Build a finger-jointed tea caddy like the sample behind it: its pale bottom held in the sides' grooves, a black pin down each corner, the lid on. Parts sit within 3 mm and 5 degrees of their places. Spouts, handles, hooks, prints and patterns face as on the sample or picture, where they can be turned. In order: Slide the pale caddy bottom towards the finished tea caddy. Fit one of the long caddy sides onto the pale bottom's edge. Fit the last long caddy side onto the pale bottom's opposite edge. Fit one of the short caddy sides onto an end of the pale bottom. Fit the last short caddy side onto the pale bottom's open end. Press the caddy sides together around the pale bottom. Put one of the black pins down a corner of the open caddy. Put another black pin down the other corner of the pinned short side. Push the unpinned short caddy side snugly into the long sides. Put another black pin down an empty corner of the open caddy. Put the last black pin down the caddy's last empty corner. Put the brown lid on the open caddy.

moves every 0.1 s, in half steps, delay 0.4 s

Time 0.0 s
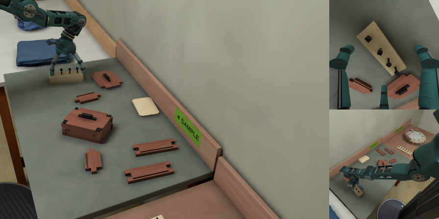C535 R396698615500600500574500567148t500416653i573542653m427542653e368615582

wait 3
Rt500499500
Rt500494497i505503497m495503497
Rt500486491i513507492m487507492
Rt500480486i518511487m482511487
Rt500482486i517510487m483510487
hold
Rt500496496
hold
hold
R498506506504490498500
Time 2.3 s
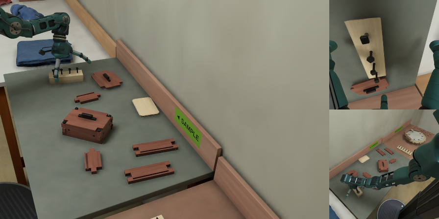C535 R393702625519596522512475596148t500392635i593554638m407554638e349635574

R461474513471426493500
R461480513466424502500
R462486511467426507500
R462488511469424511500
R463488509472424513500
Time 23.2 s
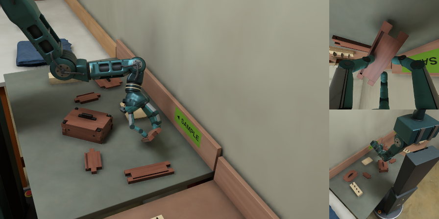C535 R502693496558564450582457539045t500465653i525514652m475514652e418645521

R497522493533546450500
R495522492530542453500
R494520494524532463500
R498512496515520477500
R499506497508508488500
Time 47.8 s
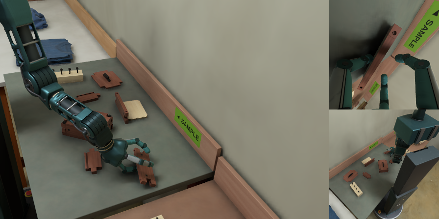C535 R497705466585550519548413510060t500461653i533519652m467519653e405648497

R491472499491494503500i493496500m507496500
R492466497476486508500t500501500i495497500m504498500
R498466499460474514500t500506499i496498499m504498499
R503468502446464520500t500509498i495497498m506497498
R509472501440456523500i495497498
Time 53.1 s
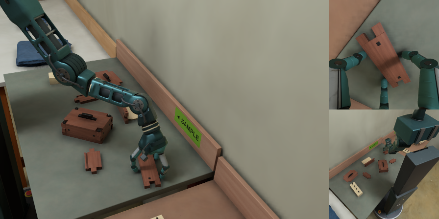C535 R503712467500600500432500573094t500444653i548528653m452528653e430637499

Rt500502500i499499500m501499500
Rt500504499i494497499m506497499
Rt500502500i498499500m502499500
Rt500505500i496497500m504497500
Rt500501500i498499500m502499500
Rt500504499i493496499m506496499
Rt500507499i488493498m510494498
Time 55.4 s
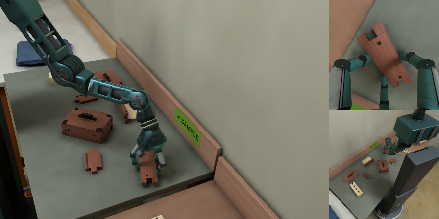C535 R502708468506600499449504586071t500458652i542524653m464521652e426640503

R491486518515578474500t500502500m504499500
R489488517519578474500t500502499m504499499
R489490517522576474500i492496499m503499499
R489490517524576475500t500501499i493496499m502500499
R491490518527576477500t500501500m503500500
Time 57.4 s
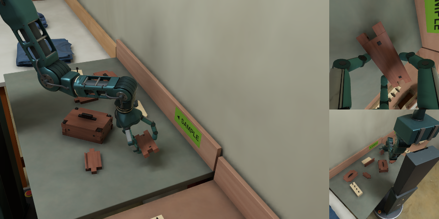C535 R493701486543589487555462425072t500457652i542524653m463521652e415646503

R490512515530578512500
R490512515528578516500t500501500i493496499m502499500
R492512516525578516500
R492514516522578517500
R492516516519578519500
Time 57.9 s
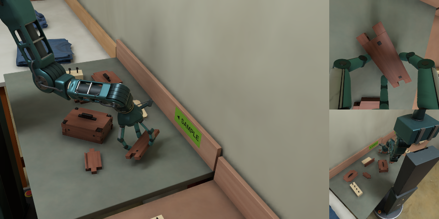C535 R490703490529595491493493401072t500458652i542524653m463521652e410648503

R493514515514576519500
R494512513511562517500
R495508511506544513500
R496504507502526508500
R499502502501512503500
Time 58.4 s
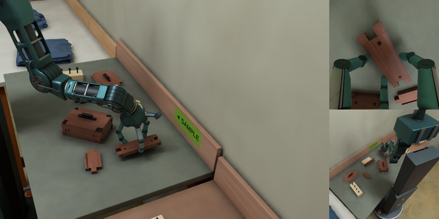C535 R487707494509600497429504429072t500457652i542524653m463521652e408649506

hold
hold
hold
hold
R499508502
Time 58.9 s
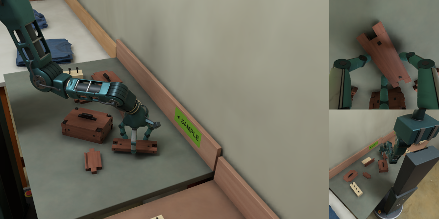C535 R486709496500600500412500453072t500457652i542524653m463521652e407649507

R498516503497500501500
R498518503
R500512500t500501500
R500506500t500498500i495497499m499500500
Rt500494500i500500499m495503500
Rt500491500i503502500m492505500
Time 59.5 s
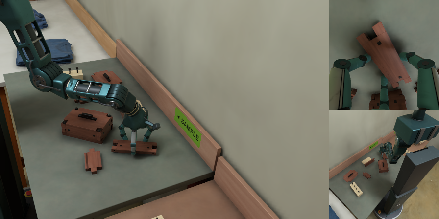C535 R486711496500600499412499453072t500457652i542524653m463521652e407649507

Rt500491500i504502500m492505500
Rt500495500
hold
hold
hold
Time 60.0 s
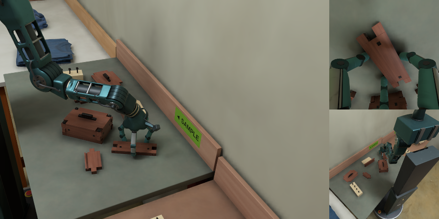C535 R486712496500600499412499453085t500449652i544525652m456525652e407649507

hold
R500496500
R500488500
R500478500500496500500
R499472497503490499500t500503500i498499500m503499500
R502470494506474499500t500505500i496497500m504497500
R500474488508458498500t500505500
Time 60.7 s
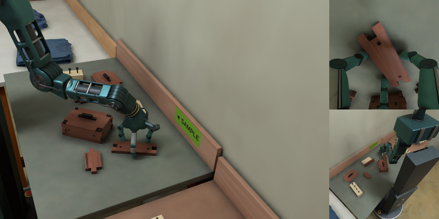C535 R486711496500600499412500453089t500447652i546526652m454526652e407649507

R499480483511444498500t500501500i499499500m501499500
R500486481514434497500t500504500i495497500m506497500
R501492479514430497500t500502500i498499500m502499500
R500496481513430494500t500503500i496498500m504498500
R500500481513434492500t500499500i501500500m499500500
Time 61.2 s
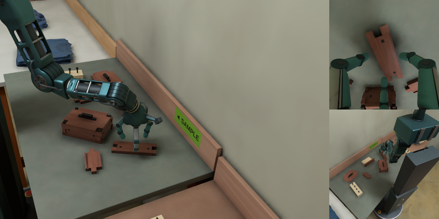C535 R486704494501600504428504430081t500452652i542524652m458524652e411647503

R501502484511438490500t500499500
R499502487510452492500t500499500
R500502493506468494500
R501502496
R501500498500496500500
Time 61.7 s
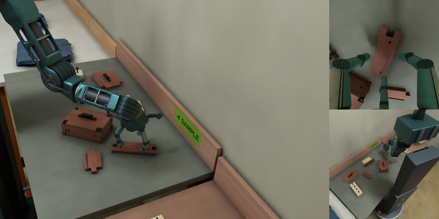C535 R486704490501599516482516403075t500453652i540523652m460523652e424639493

R500500500
hold
hold
R498506499
R499514497500498500500
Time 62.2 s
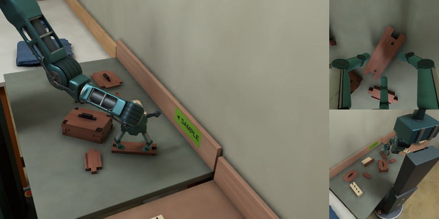C535 R486704489501598519497519402076t500453652i540523652m460523652e428636490

R499522497
R499524497
R498526499
R498520499
R500514500
R500510500
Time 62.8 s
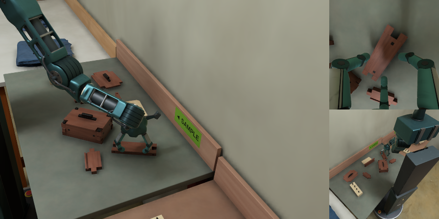C535 R486707489500598520497520402076t500453652i540523652m460523652e430634489

hold
R500502500
hold
hold
Rt500503500i498499500m502499500
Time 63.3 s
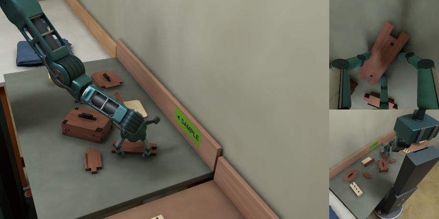C535 R486711488500598519497519402076t500453652i540523652m460523652e431633489

Rt500505500i496498500m504498500
Rt500505500
Rt500505500i496498500m504498500
Rt500504500i496498500m504498500
Rt500501500i499499500m501499500
Rt500505499i494497499m506497499
Rt500505499i494497499m506497499
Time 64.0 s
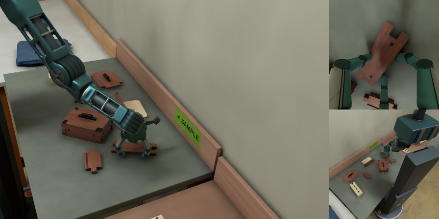C535 R486711488501598519497519402068t500458652i537521652m463521652e431633488

Rt500505499
Rt500505499i496497499m505497499
Rt500504500m503498500
Rt500502500i498499500m502499500
Rm501500500
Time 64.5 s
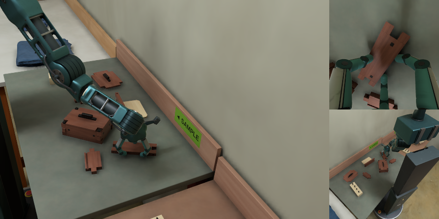C535 R486711488500598520497520402056t500463652i531518652m469518652e431633488

Rt500500501i501500500m499500500
Ri501501500
Rt500499500m499501500
R501502503496500499500
R499500504493500500500t500498500i502501501m497501501
R500496507487500501500
R500494507483500501500t500498501
R501494510478500500500
R501492510477500499500
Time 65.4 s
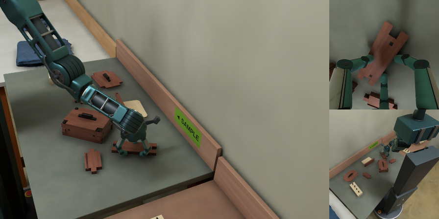C535 R486711488501598518497518402056t500463652i531518652m468518652e430634490

R501494510476500501500
R500494507476500501500t500499500
R499494509476500501500
R501494510476500501500
R501496510476500501500
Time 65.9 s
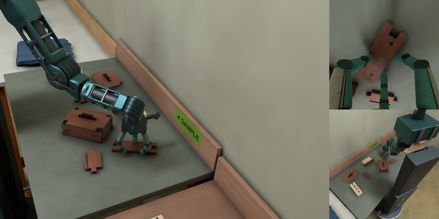C535 R486709490500600499497499400059t500462653i532519653m467519653e425640497

R501496510476500501500
R501496510476500501500t500498501
R501496510476500501500
R500496512476500501500
R500498512476500501500t500497501
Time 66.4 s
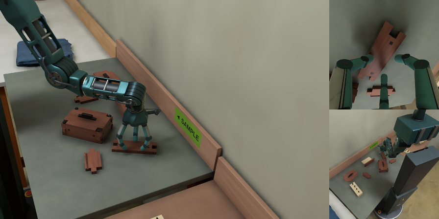C535 R486707492500598478497478403059t500462652i533519653m467519653e422643504

R500498512476500501500
R500500512476500501500
R501500513476500501500t500496501
R501500513476500501500t500495501
R500502512476500501500
